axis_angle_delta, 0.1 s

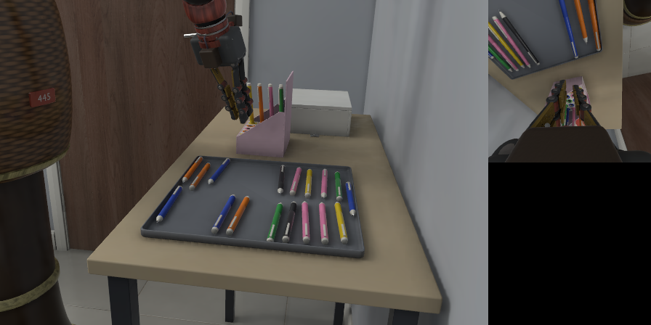R 509 235 115, 15 38 -91, -99 9 -12, 14. Base. Camera 893 -656 347, -36 87 -34, 92 39 2

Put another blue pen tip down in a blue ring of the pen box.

position: 0.0 -2.6 -1.1; rotation: -0.84 0.26 0.47 10.6; gripper: 2.1
base: 0.0 0.0 0.0
